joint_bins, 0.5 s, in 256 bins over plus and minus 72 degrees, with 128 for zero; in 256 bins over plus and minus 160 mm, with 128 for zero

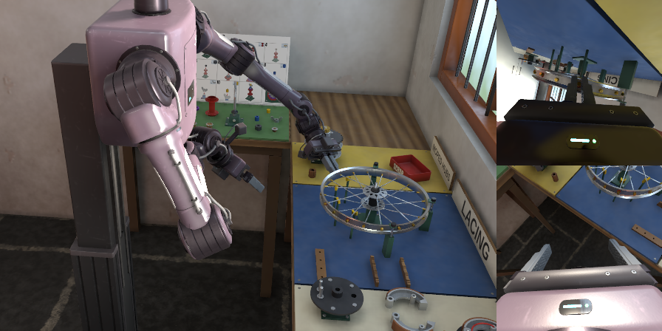R joints 26 12 -105 113 51 -70 16, 259 158 171, 49 44 -75, 67 -74 0, 110. L joints 39 53 -73 42 -25 61 -140, 535 373 81, 44 -79 -43, 82 55 -17, 7. Torso joints 918. Base. Camera 314 -1125 952, -3 87 -50, 100 6 4

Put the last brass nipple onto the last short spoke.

128 128 128 128 128 128 128 254 127 129 129 127 129 129 128 0 128 128 128 128
